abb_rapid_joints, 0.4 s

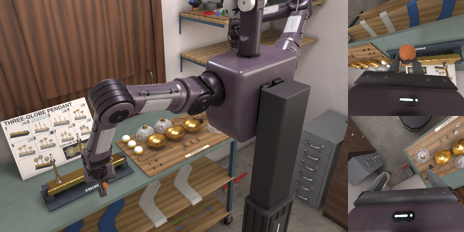R joints -24 129 23 109 -76 32 156, 423 -368 365, -7 -3 -100, 48 88 -6, 110. L joints 23 111 -81 110 2 15 75, 337 486 143, 51 -24 -82, 39 92 -3, 32. Torso joints 856. Base. Camera -572 752 933, 72 -50 -49, -59 -81 -4
T_ROB_R: MoveAbsJ [-23.8,129.2,22.7,108.8,-75.6,31.9,156.3], vmax, fine, tool0;
T_ROB_R: g_MoveTo 110.0;
T_ROB_L: MoveAbsJ [22.8,111.4,-80.9,110.4,1.6,14.7,75.1], vmax, fine, tool0;
T_ROB_L: g_MoveTo 32.5;
Set_torso [855.6];
Set_base [0.0,0.0,0.0];

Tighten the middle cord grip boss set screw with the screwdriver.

T_ROB_R: MoveAbsJ [-23.9,129.3,22.7,108.7,-75.6,31.9,156.3], vmax, fine, tool0;
T_ROB_L: MoveAbsJ [26.3,113.6,-95.4,102.3,18.7,16.4,86.8], vmax, fine, tool0;
T_ROB_L: g_MoveTo 0.0;
Set_base [0.0,0.1,0.0];
